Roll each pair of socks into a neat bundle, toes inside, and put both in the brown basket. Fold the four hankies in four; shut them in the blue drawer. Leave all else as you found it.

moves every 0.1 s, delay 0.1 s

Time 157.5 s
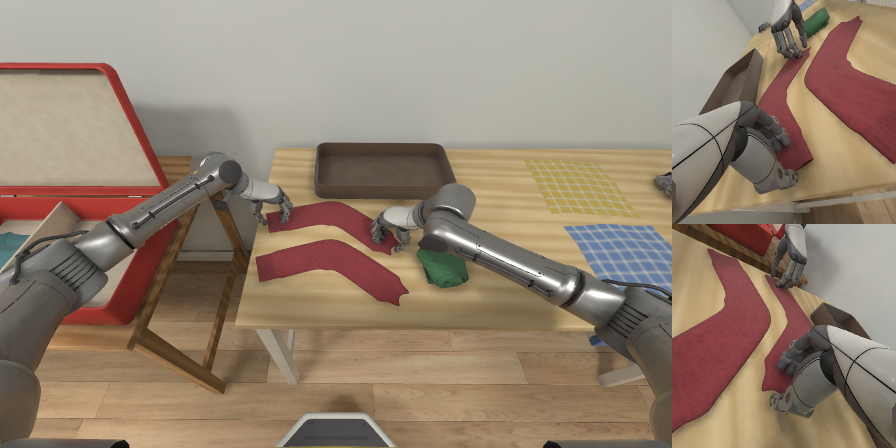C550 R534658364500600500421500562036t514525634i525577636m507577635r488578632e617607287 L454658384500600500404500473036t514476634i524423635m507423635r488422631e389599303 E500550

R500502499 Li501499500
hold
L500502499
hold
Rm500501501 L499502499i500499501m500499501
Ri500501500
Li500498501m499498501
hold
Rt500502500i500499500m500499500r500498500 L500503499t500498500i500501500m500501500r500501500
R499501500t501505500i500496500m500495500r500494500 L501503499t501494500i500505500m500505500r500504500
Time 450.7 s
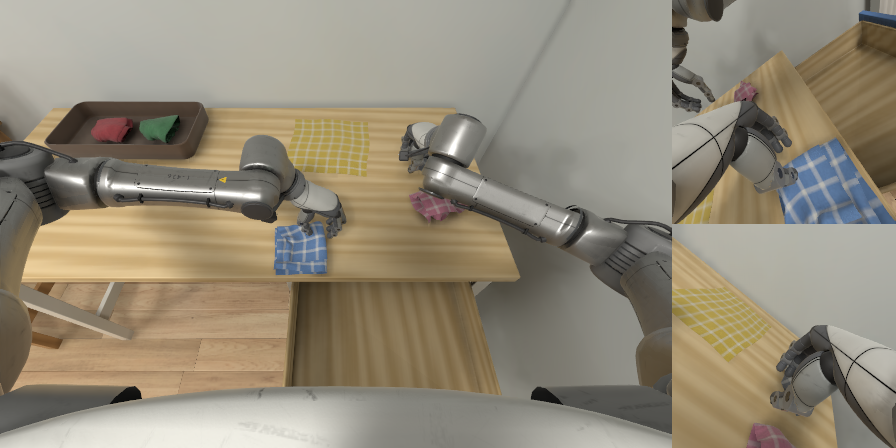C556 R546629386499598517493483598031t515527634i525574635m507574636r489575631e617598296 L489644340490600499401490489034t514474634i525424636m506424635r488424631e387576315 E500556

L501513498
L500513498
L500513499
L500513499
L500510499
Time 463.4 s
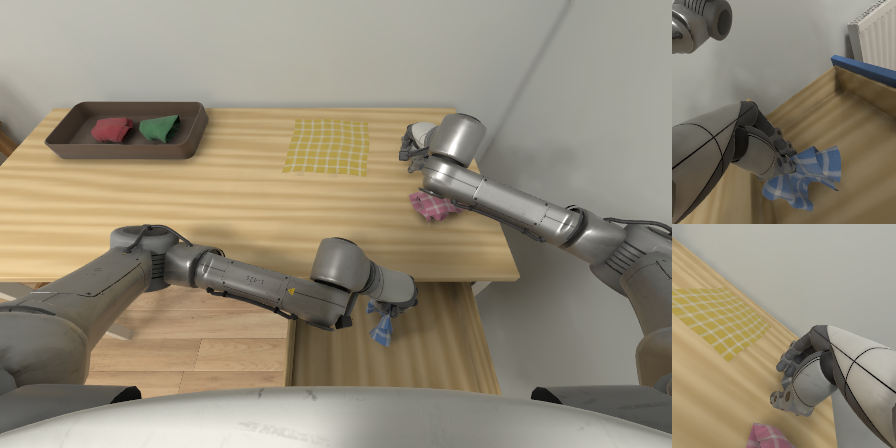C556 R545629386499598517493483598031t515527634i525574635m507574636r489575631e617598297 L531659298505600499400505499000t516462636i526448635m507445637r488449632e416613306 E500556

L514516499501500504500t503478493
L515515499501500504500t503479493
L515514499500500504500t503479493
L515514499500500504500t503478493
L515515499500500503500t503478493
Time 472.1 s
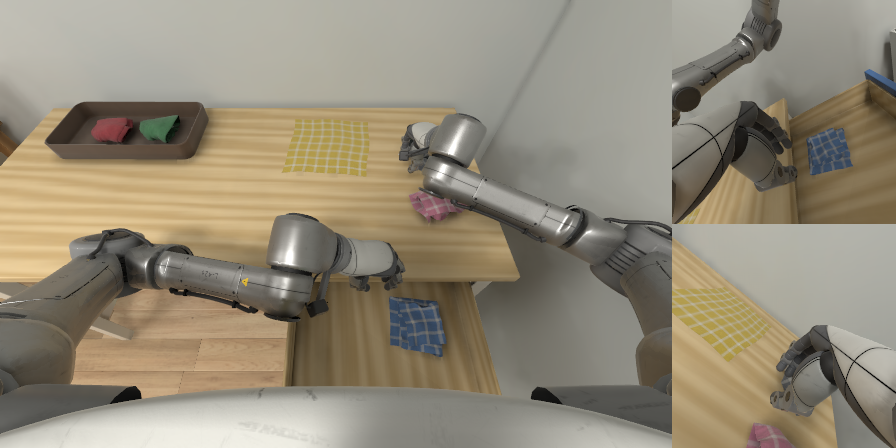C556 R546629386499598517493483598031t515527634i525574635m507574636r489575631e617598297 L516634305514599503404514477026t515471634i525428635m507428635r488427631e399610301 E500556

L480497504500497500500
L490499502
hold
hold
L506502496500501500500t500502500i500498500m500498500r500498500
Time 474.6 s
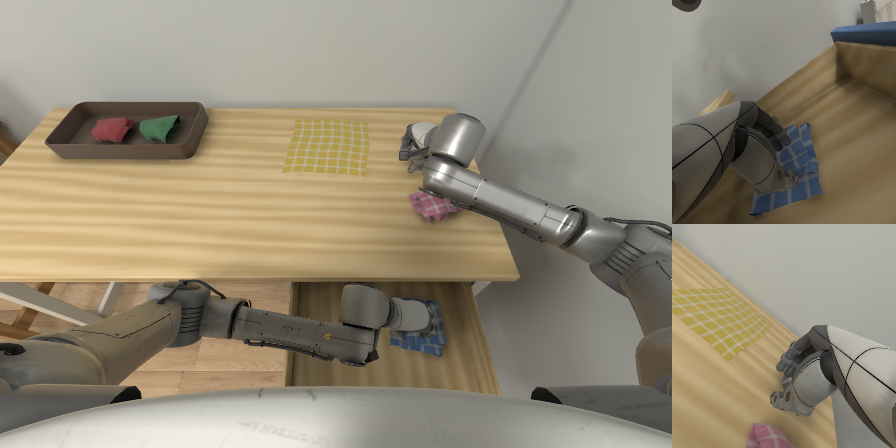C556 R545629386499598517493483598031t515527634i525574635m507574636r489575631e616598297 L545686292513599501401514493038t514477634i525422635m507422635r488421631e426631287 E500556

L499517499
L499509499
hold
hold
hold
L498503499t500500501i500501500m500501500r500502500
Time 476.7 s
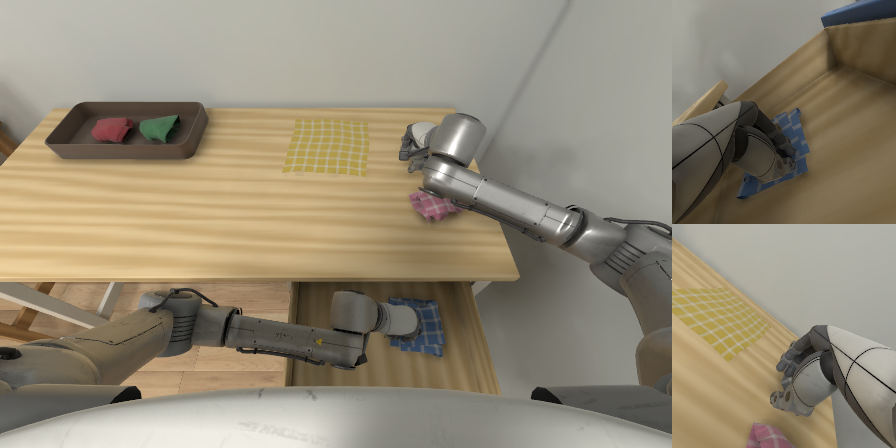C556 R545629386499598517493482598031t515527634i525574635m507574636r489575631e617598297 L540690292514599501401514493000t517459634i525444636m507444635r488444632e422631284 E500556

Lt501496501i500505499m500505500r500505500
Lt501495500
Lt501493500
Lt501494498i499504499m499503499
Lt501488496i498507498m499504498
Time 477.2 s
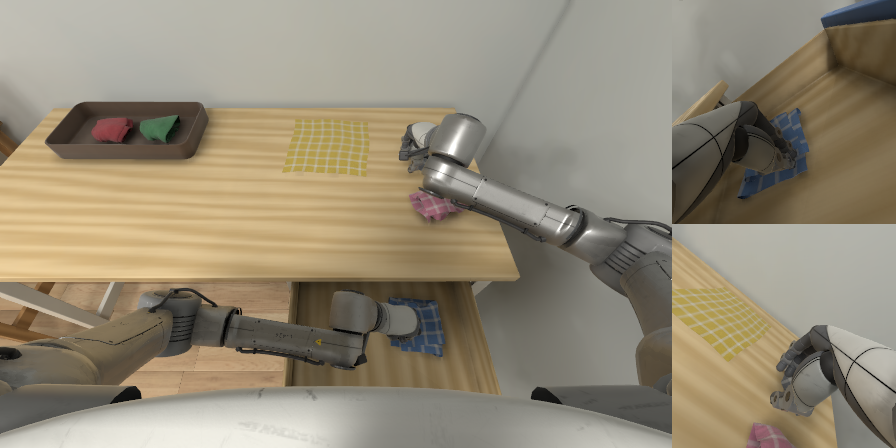C556 R546629386499598517493482598031t515527634i525574635m507574636r489575631e617598297 L540690292514599501401514493000t517456636i526447635m507447636r488449632e422631284 E500556

Lt502482493i497510496m499506497
Lt502482494
L499500499t502482494
L499498499t502482493m500505497
L498497500t502483493
L498494500t502483493
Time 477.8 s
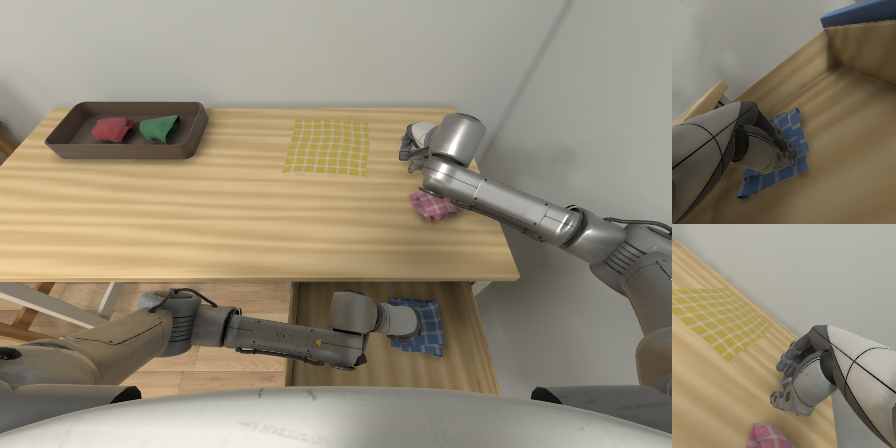C556 R545629386499598517493483598031t515527634i525574635m507574636r489575631e616598297 L540690292514599501401514493000t518455635i526448635m507449636r488449632e421631284 E500556

L497493500t502483494
L496493500t502483494
L494495500t502483494
L493498500t500499499i499499500m500497499r500496500
L492499499i499498501m500497500
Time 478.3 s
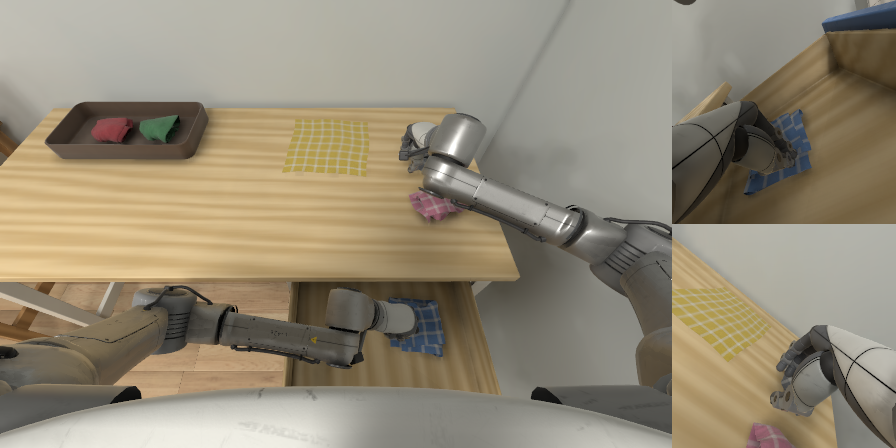C556 R545629386499598517493482598031t515527634i525574635m507574636r489575631e616598297 L537687292514599501401514493000t517455635i526447635m507448635r488448631e419630285 E500556

L492500499
L492501500t501496499m500499500
L493500500t501495499i499500499
L495500499
hold
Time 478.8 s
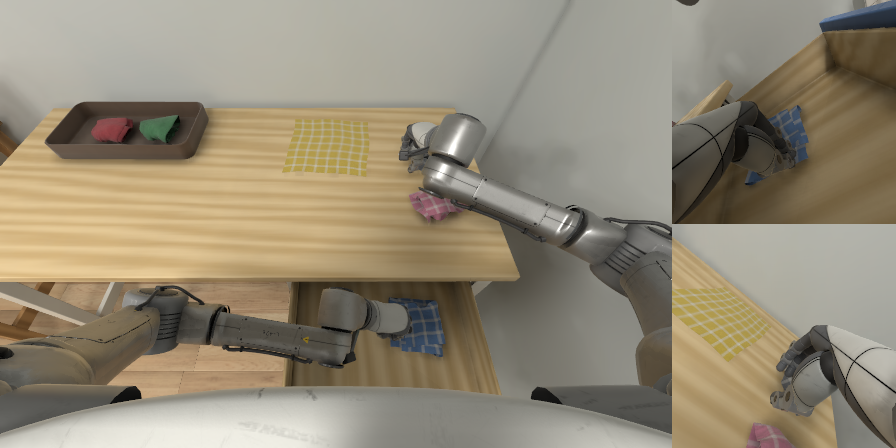C556 R546629386499598517493483598031t515527634i525574635m507574636r489575631e617598297 L534687292514599501401514493000t517456635i524446635m507445635r488445632e416630285 E500556

hold
Lt501496499i501499500
hold
hold
Lt501497499i500498500
hold
hold
hold
hold
hold
Lt501496498i501498500
Li501498500
Li501498500m500501500
Lt501495499i500499500
hold
hold
Lt501497499i501498500
Li501497500
Li501497500
hold
Li501497500
Li501497500
hold
Li500497500
Li500497500
hold
Li501498500
Li501498500
hold
Li501497500
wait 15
Lt501497499
hold
hold
hold
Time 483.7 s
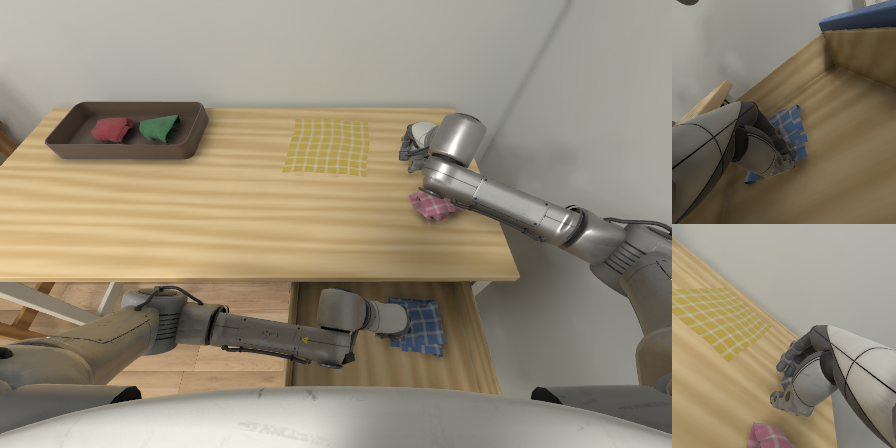C556 R545629386499598517493483598031t515527634i525574635m507574636r489575631e616598297 L534688292514599501401514493000t517457635i526447635m507446635r488445632e416630285 E500556

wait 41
Li501497500
Li501497500
hold
Rt501503500i500498500m500497500r500498500 L499497499t501498499i501496500
Ri500499500m500498500r500496500 L498489500500499501500t500502499i501492501m500495500r500496500
R498499500t501507499i500496499m500497499 L496478500t498510499i501485501m500490500r500491500
R497499501t500501500i500498500m500498500r500499500 L493466500500499501500t498514500i501481501m500485501r500486500
R496498502t500502500m500498500r500499500 L490459501500498501500i501484500m500488500r500490500
R496498502t500506498i500497499m500497499 L487456503500498502500t499506500i500493499m500493500r500493500
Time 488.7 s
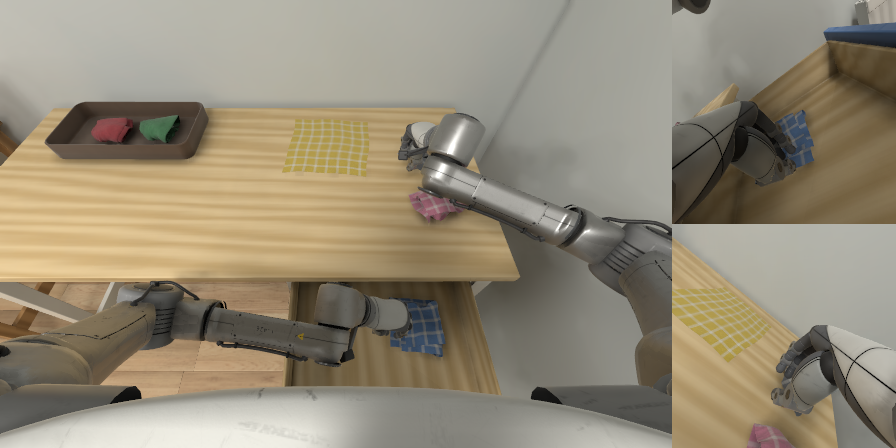C556 R545629386499598517493483598023t515532634i525571635m507571635r489572631e616598298 L532676292512599501401513491018t516468634i526432637m507434635r488434631e413626288 E500556

R496499501500500501500t500499500i500499500m500499500 L484457505499498502500t500501500i499499499e488481521
R496499501 L481459508500496501500e484482516
R496499502t499496501 L477463511500493500500t500499500i499501500e479485508
R497499502500501500500 L473467516500492499500e475484506
R497500501499501499500 L471470519500493499500
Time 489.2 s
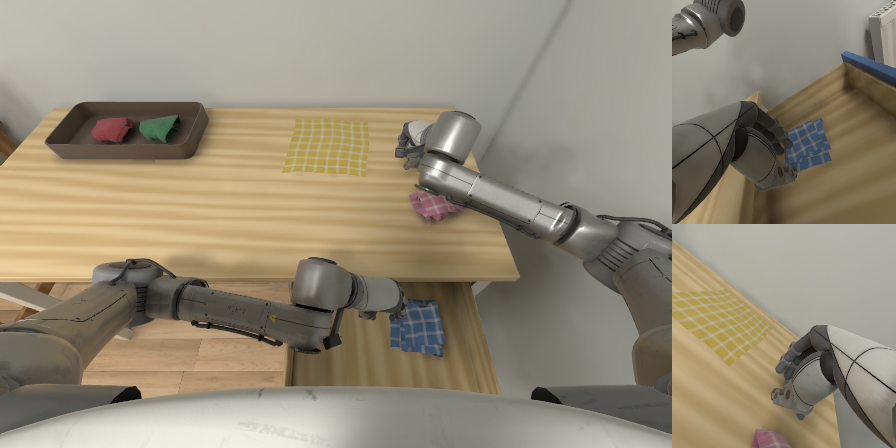C556 R543629388498598517493483598023t515531634i525570635m507570636r489571631e614598299 L521655297511599502402511482025t515470634i525428636m507430635r488429631e402618294 E500556

R497500501 L471473522500494499500
R497500501 L470476524500494500500t500499500i500501499
R497501501 L470479525501493500500
R497501502500501500500 L470481527501492499500i500501500
R496501502499501500500 L470485530500490499500
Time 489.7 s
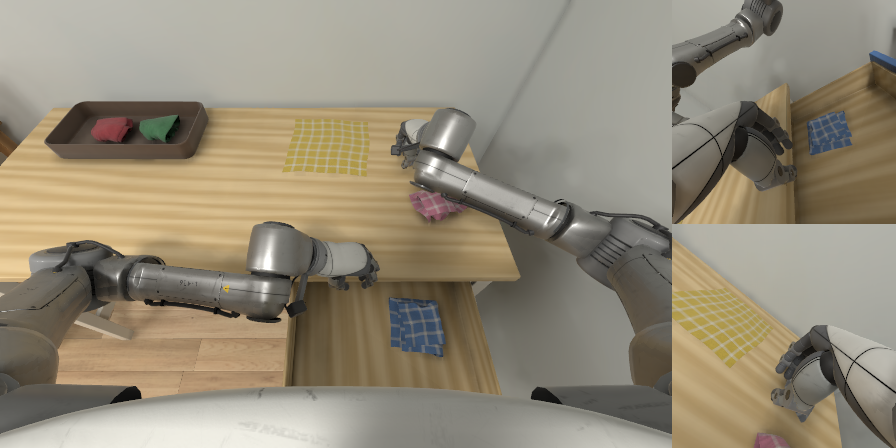C556 R542630389499599516494484598023t515531634i525570635m507570636r489571631e612599300 L505641311512599504406513470023t515469634i525430635m507430635r488429631e387606295 E500556

R494501503499501500500 L470489532500488500500
R492502504 L471492534501486500500
R490503504499501500500 L472493534501485500500
R489504504499502500500 L473494535500485500500
R487504504 L475495536500485500500
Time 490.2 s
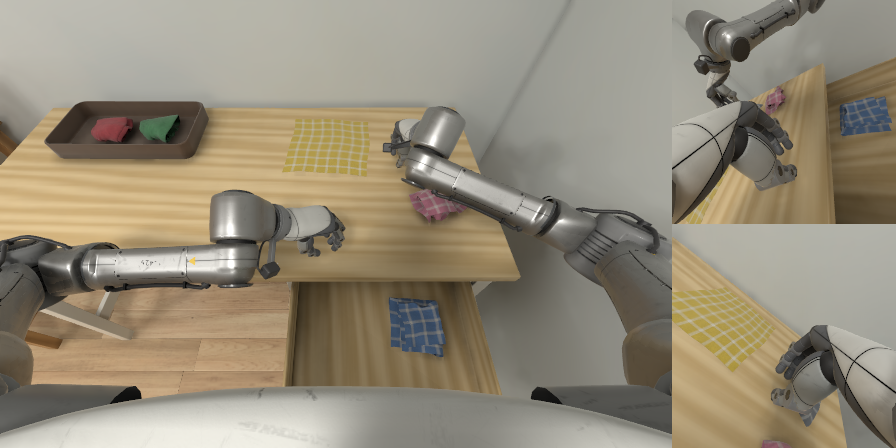C556 R538631392499599514496486599023t515531634i525570635m507570636r489571631e607600304 L490636329512599507416514448023t515469634i525430636m507430635r488429631e376599291 E500556

R487505504500501500500 L476495537501485501500
R487504505500501500500 L478495538501486501500e496492502
R487505505499502500500 L479496538501486500500e499493504
R487506505 L480497539501485500500
R487506505499501500500 L483498541501484500500
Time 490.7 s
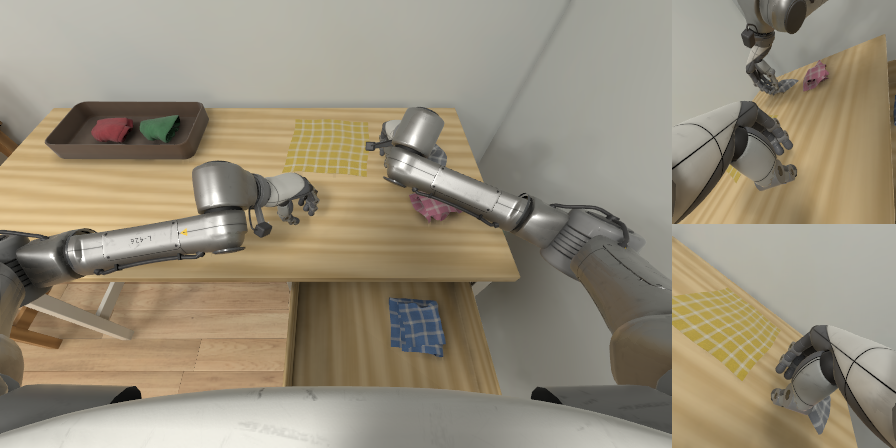C556 R531635395500599513499487599023t515531634i525570635m507570636r489571631e599602307 L477634351510599510433514427023t515469634i525430636m507430635r488429631e374595291 E500556

R488505505 L485499542500485501500
R488507504500501500500 L487502542500485501500
R489508504 L489504542500485501500
R490507505500500500500 L490507541500486501500
R490508505499500500500 L490509542500486501500e520503516
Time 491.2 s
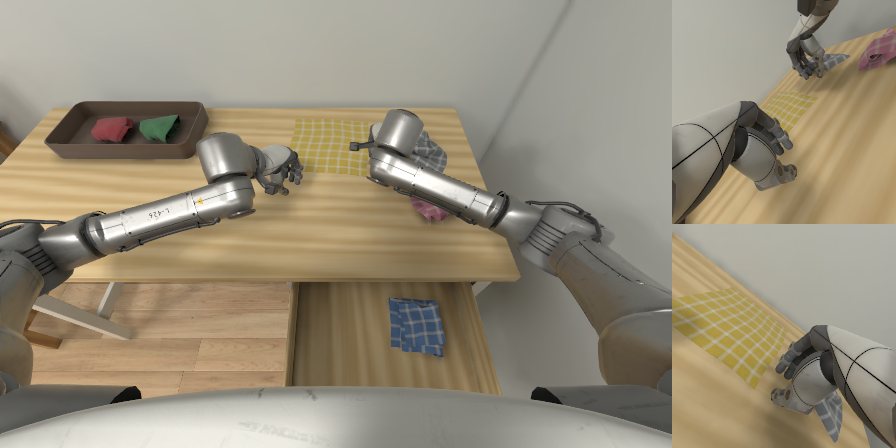C556 R524639398500599512500488599023t515531634i525570635m507570636r489571631e592603310 L469636374506599510456512411023t515469634i525430636m507430635r488429631e382597298 E500556

R490509504 L492511542500487501500
R491508504500501500500 L494513541500487501500
R491509504 L495515541500487501500
R491509504e489499505 L497515539500488500500
R494506503499500500500e491498505 L499512531500490500500
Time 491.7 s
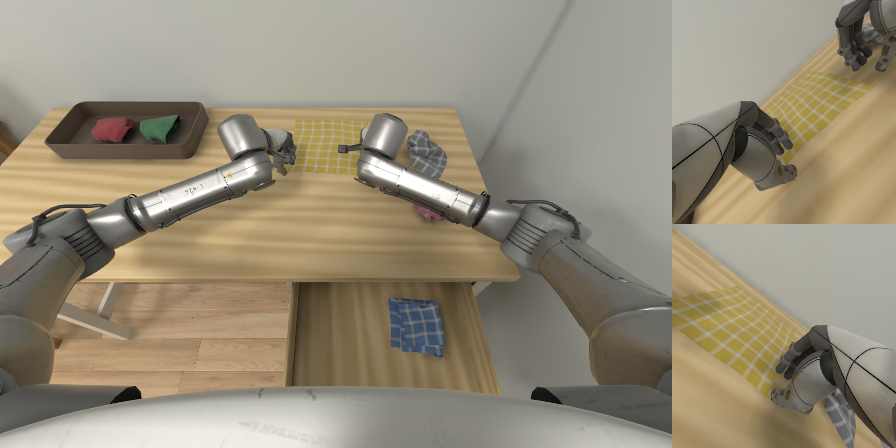C556 R519645400500599510501490599023t515531634i525570635m507570636r489571631e586604312 L464643398502600509480509403023t515469634i525430636m507430635r488429631e395600306 E500556

R496504501e493500503 L500509521500493501500
R498502499 L501504509
L501500501
R500498499
hold
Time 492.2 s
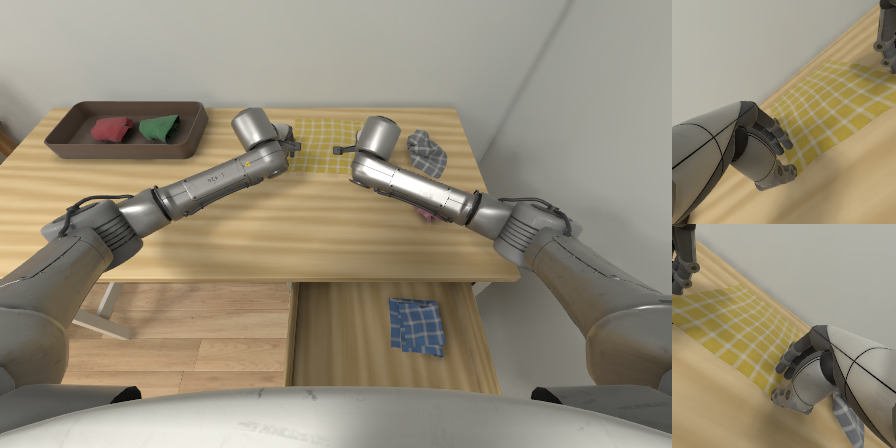C556 R517646401500600509501491600023t515531634i525570635m507570636r489571631e584604312 L463646406501600509488509401023t515469634i525430636m507430635r488429631e400600309 E500556

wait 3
L501499499
hold
L501499499
hold
hold
R500501499 L500501499
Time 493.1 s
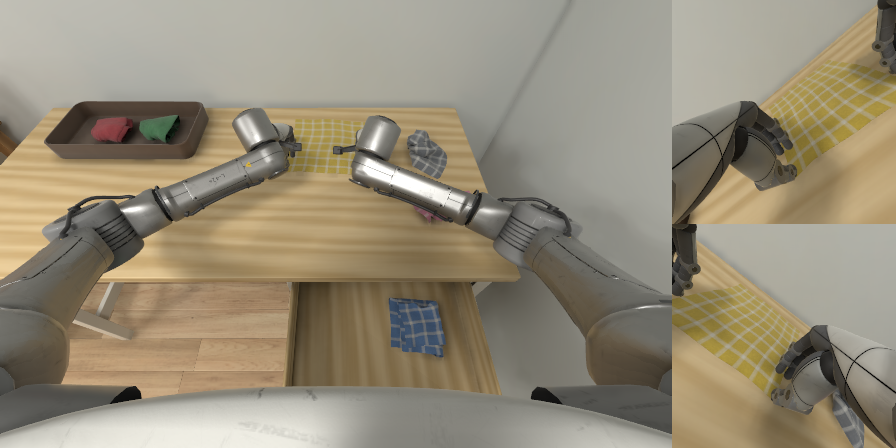C556 R517646401500600509501491600023t515531634i525570635m507570636r489571631e584604312 L464646406501600509488509401023t515469634i525430636m507430635r488429631e400600309 E500556

R500503499 L500503499
R500507500 L501506499
R500510500500501500500 L501509500
R500511500 L500511501500499500500
R500511500 L499512501
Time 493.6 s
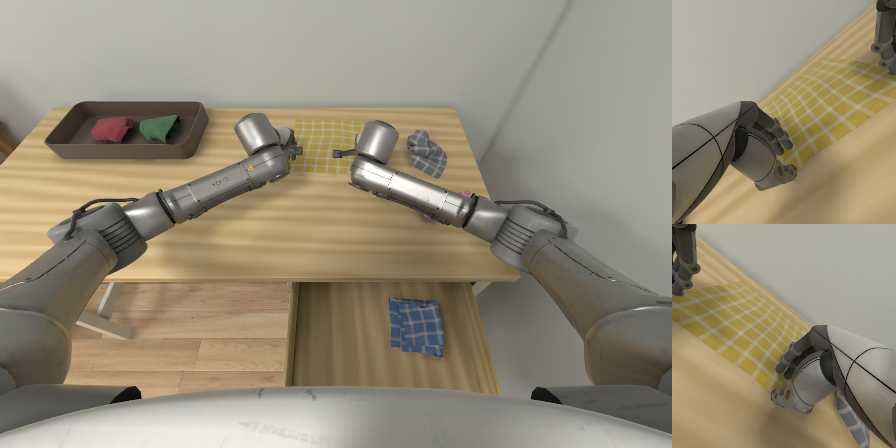C556 R517651402500600509502491600023t515531634i525570635m507570636r489571631e583606311 L464651406501600509488509401023t515469634i525430636m507430635r488429631e402602309 E500556

R500510500 L500510500
R500507500 L501507499
R500504500 L501503499
hold
hold
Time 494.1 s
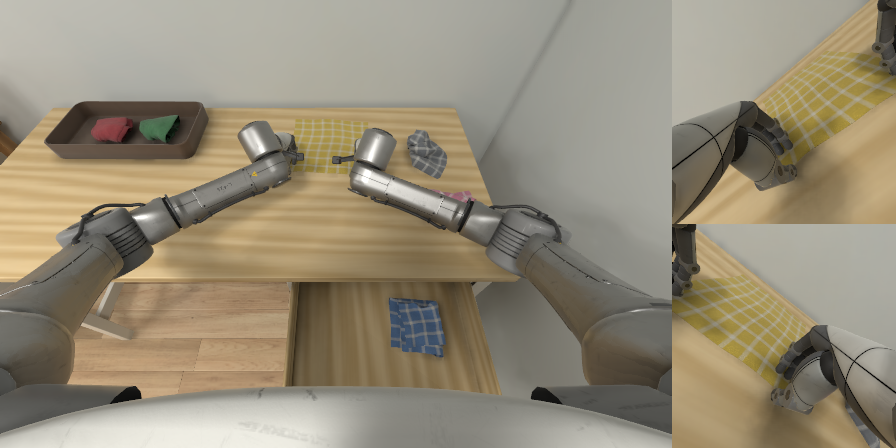C556 R517655402500600509502491600023t515531634i525570635m507570636r489571631e582607311 L464655406501600509489509401023t515469634i525430636m507430635r488429631e403604308 E500556

hold
hold
hold
L499498499
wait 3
L501500499
R501500499 L501501499
R501501499 L500502499
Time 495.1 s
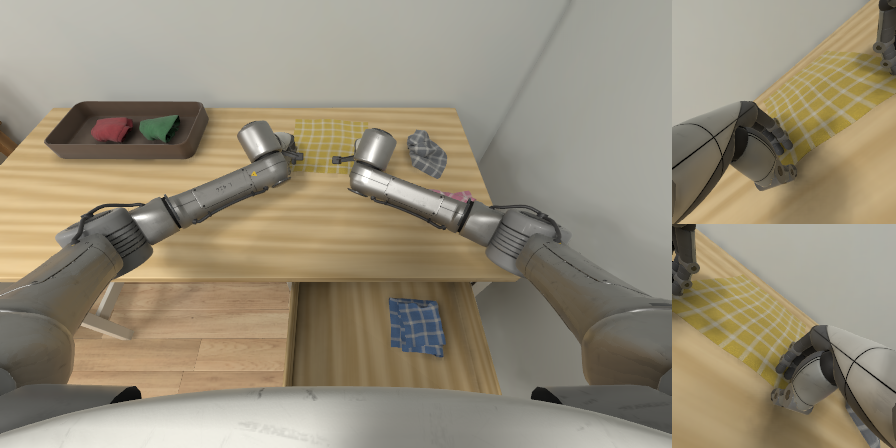C556 R517655402500600509502491600023t515531634i525570635m507570636r489571631e582607311 L464655406501600509489509401023t515469634i525430636m507430635r488429631e403604308 E500556

L500502499
R500501499 L500502499
L500503500
hold
hold
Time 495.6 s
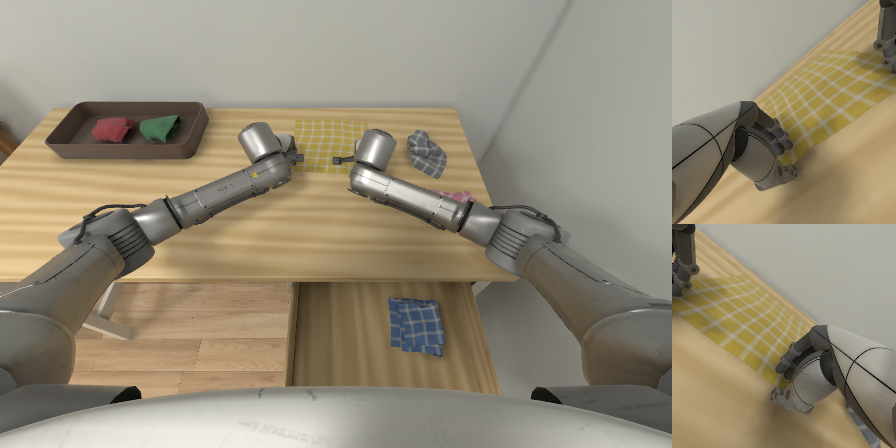C556 R517655403500600509502491600022t515531634i525570635m507570636r489571631e581608311 L464656407501600509489509401023t515469634i525430636m507430635r488429631e403604309 E500556

R500502500 Lt500500501
Rt500499501
hold
L500503499
hold
R500502499
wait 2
Rt500502500i500498500m500497500r500498500 Lt501497500i500503500m500502500r500503500
R500501500t501505500i500495500m500494500r500496500 Lt501494500i500506500m500505500r500505500
Rr500496500 L500502499i500506500r500505500
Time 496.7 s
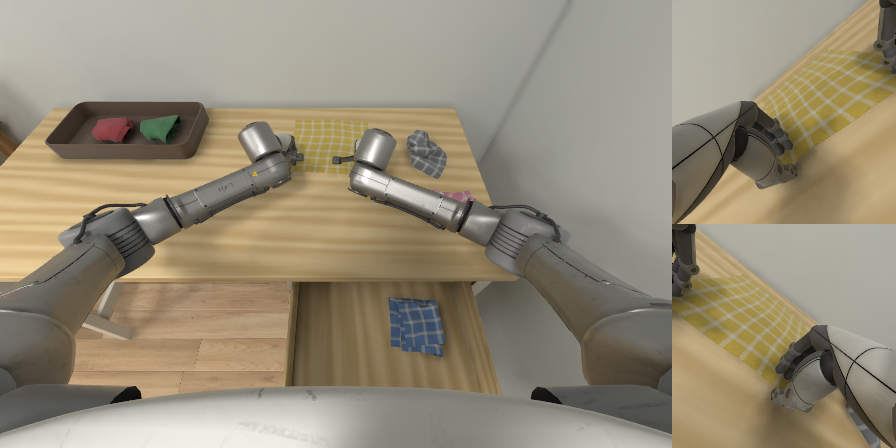C556 R517655403500600509502491600019t516533635i525568635m507567636r489569631e581607312 L464655407501600509489509401019t515468635i525433636m507432635r488432632e403604309 E500556

Rt501506500i500495500m500494500r500495500 Lt501493500i500506500m500505500r500506500
Rt501506500i500495500m500494500r500495500 Lt501493499i500506499m500505500r500505500
Rt501506500i500495500m500494500r500495500 Lt501493499i500506499m500505500r500506500
Rt501506500i500495500m500494500r500495500 Lt501493500i500506500m500505500r500506500
Rt501506500i500495500m500495500r500495500 Lt501495500m500505500r500506500
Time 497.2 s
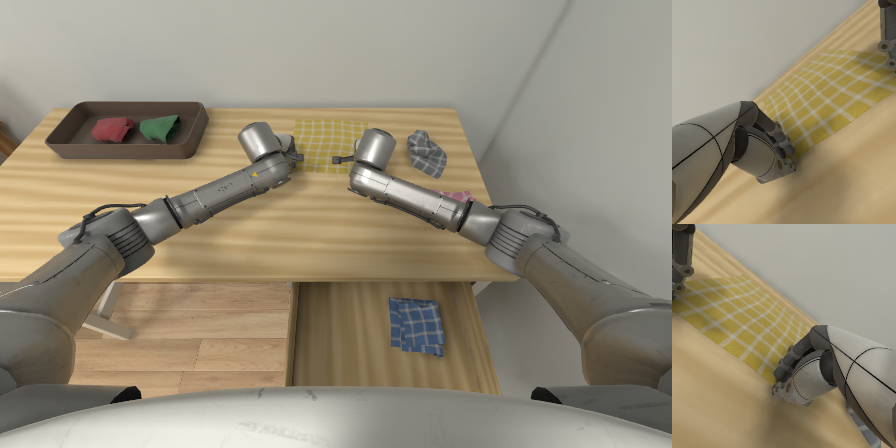C556 R517655403500600509502491600003t517540635i525560636m507558636r489561631e581607311 L464656407501600509489509401003t517460635i525442635m507440635r488441632e403604308 E500556

R501501499t501506500i500495500r500495500 Lt501495500i499503500m500505500
Rt501505498i500498499m500498499r500496500 Lt501496498i499503499m500501499
Rt501508497i499495498m500498498r500497500 L501502500t501491497i499505498m500502499
Rt501511496i499494498m500497498 L501502500t501487495i499508497m500503498r500504500
R500501499t502515495i498491497m500494498r500495500 L500502499t501485495i498509497
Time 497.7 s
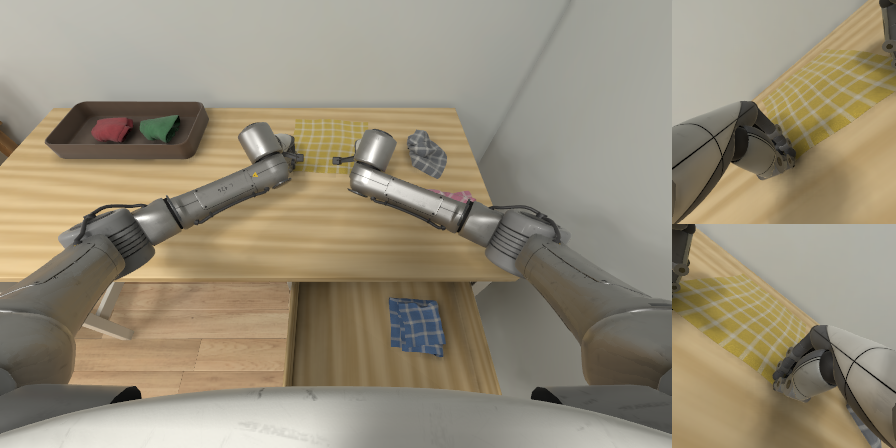C556 R517655403500600509502491600000t518546634i525556635m507554635r489555631e581608311 L464656407501600509489509401000t518455634i525445635m507444634r488445632e404604308 E500556

Rt501515495 L500502499t501486495
Rt501514495 Lt501487496
R500501500t501514495m499495498 Lt501487495
Rt501513495 Lt501487495m499502499
R500502500t501514495 Lt501487495
Rt501514495 L500503500t501488495
Rt501514495 Lt501488495
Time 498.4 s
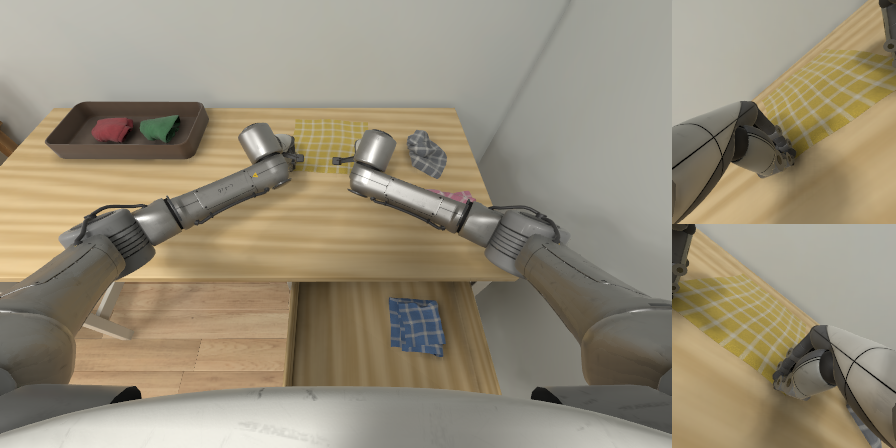C556 R517655403500600509502491600000t518547634i524556635m506553635r489551631e581608311 L464656407501600509489509401000t518454634i525445636m506445634r488448632e404604308 E500556

Rt501514495 Lt501488495
Rt501514495 Lt501488495
Rt501514495 L500502499t501487495
Rt501514495 Lt501487496
Rt501514495 L500503500t501488496
R500501499t501514495 Lt501488496
Rt501514495 Lt501488495
R500502500t501514495 L500503499t501488495
Rt501514495 Lt501488495
Rt501514495 L500502500t501488495
Rt501514495 Lt501488496
Rt501514495 Lt501488496
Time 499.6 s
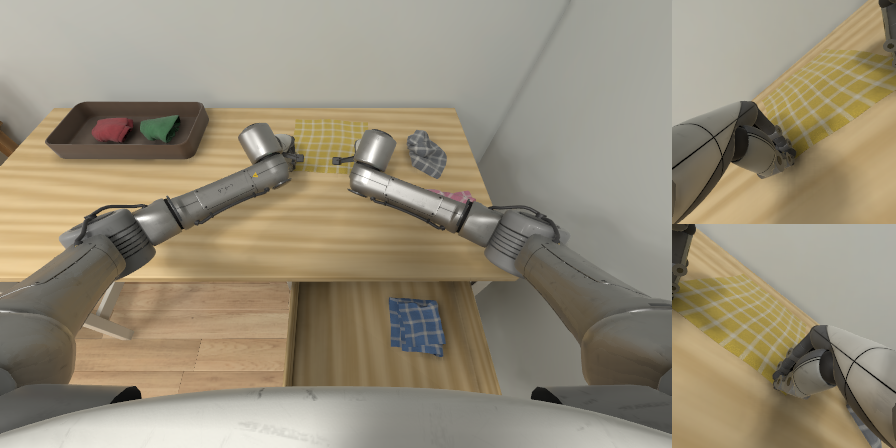C556 R517655403500600509502491600000t518547634i524556636m506553635r489551631e581608311 L464656407501600509489509401000t518453634i525445636m506445634r488448632e404604309 E500556

Rt501514495 Lt501488496
Rt501514495 Lt501488495
Rt501514495 Lt501488495
R500501499t501514495 L500502499t501488495
R500499497499500500500t501514495 L500500497t501488495
R500497495t501514495 L500497494t501488495
R500493493499499500500t501514495 L499492490499499500500t501488496
R500488490t501514495 L499488487t501488496
